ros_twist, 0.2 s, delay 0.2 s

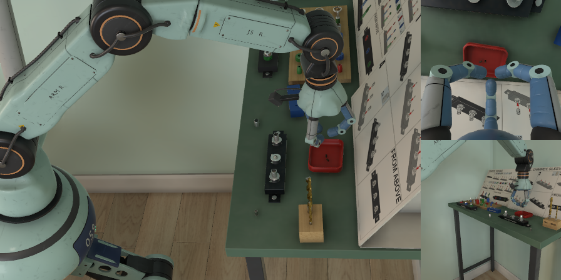R 580 93 57, 1 1 -100, 46 89 1, 15, tips 0 -16 133, 14 8 132, -13 8 133. Camera 552 -797 958, -16 70 -70, 99 8 -15

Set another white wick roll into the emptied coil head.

twist: {linear: {x: -0.070, y: 0.200, z: 0.007}, angular: {x: -0.03, y: 0.02, z: 0.52}}
gripper: {position: 0.015}
thumb: {thumb_x: 0.000, thumb_y: 0.000, thumb_z: 0.000}
index: {index_x: 0.000, index_y: 0.000, index_z: 0.000}
middle: {middle_x: 0.000, middle_y: 0.000, middle_z: 0.000}
